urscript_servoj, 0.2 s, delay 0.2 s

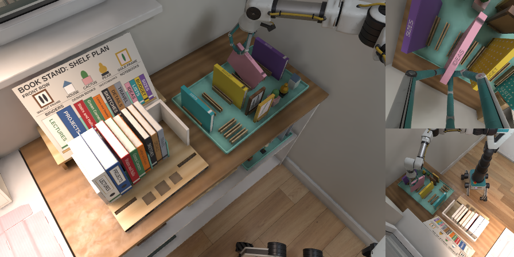R joints 102 90 -110 79 86 -72 -61, 418 -799 164, 13 -12 -98, 64 77 -1, 9, tips 0 -19 198, 4 5 197, -5 5 196. Torso joints 401. Base. Camera 456 120 1007, 9 -51 -85, -99 -17 0
servoj([1.7810, 1.5787, -1.9221, 1.3717, 1.5000, -1.2589, -1.0622])
rq_move(242)
set_thumb([0.000, -0.019, 0.198])
set_index([0.004, 0.005, 0.197])
set_middle([-0.005, 0.005, 0.196])
set_torso([0.401])
set_base([0.000, 0.000, 0.0000])

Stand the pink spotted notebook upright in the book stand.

servoj([1.8664, 1.7502, -1.8406, 1.6451, 1.2819, -1.2686, -0.9408])
rq_move(205)
set_thumb([0.000, 0.018, 0.182])
set_index([-0.009, -0.024, 0.184])
set_middle([0.008, -0.023, 0.184])
set_base([0.000, 0.000, -0.0001])
